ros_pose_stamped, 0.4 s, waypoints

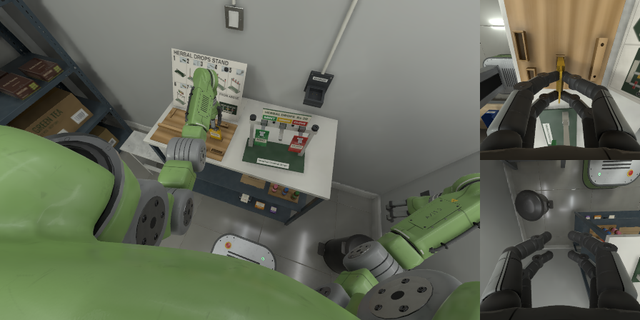R 400 -464 150, 0 0 -100, 0 100 0, 25, tips 18 -20 147, 18 20 147, -18 21 147, -18 -20 146. L 591 327 118, 0 0 -100, 100 0 0, 0, tips 18 8 146, 18 -7 146, -18 -8 146, -18 7 146. Base. Head 19 61. Camera 96 21 793, 46 16 -87, 33 -94 0
right_pose: {position: {x: 0.4003, y: -0.4644, z: 0.1496}, orientation: {x: -0.002, y: -1.000, z: 0.001, w: 0.002}}
right_gripper: {position: 0.0245}
right_thumb: {thumb_x: 0.0181, thumb_y: -0.0202, thumb_z: 0.1469}
right_index: {index_x: 0.0184, index_y: 0.0203, index_z: 0.1467}
right_middle: {middle_x: -0.0184, middle_y: 0.0207, middle_z: 0.1466}
right_ring: {ring_x: -0.0184, ring_y: -0.0200, ring_z: 0.1465}
left_pose: {position: {x: 0.5907, y: 0.3271, z: 0.1176}, orientation: {x: -0.708, y: -0.706, z: 0.002, w: 0.001}}
left_gripper: {position: 0.0000}
left_thumb: {thumb_x: 0.0184, thumb_y: 0.0077, thumb_z: 0.1458}
left_index: {index_x: 0.0184, index_y: -0.0065, index_z: 0.1463}
left_middle: {middle_x: -0.0184, middle_y: -0.0076, middle_z: 0.1462}
left_ring: {ring_x: -0.0184, ring_y: 0.0066, ring_z: 0.1462}
base: {forward: 0.0000, left: 0.0000, turn_left: 0.000}
head: {pan: 0.334, tilt: 1.061}

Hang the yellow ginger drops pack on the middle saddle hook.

right_pose: {position: {x: 0.4002, y: -0.4644, z: 0.1496}, orientation: {x: -0.002, y: -1.000, z: 0.001, w: 0.002}}
right_gripper: {position: 0.0249}
right_thumb: {thumb_x: 0.0181, thumb_y: -0.0196, thumb_z: 0.1462}
right_index: {index_x: 0.0184, index_y: 0.0206, index_z: 0.1468}
right_middle: {middle_x: -0.0184, middle_y: 0.0210, middle_z: 0.1467}
right_ring: {ring_x: -0.0184, ring_y: -0.0203, ring_z: 0.1466}
left_pose: {position: {x: 0.5839, y: 0.3231, z: 0.1531}, orientation: {x: -0.708, y: -0.706, z: 0.001, w: -0.002}}
left_thumb: {thumb_x: 0.0184, thumb_y: -0.0002, thumb_z: 0.1424}
left_index: {index_x: 0.0184, index_y: 0.0055, index_z: 0.1407}
left_middle: {middle_x: -0.0184, middle_y: 0.0046, middle_z: 0.1405}
left_ring: {ring_x: -0.0184, ring_y: -0.0054, ring_z: 0.1403}
base: {forward: 0.0001, left: -0.0001, turn_left: 0.000}
